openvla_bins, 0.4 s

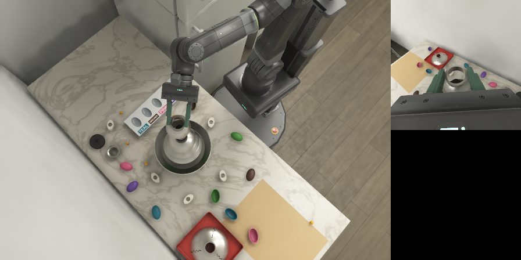R -56 -25 906, -11 96 27, -99 -12 3, 47. Camera 1266, 0 -30 -96

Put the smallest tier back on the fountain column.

130 135 148 128 128 128 89
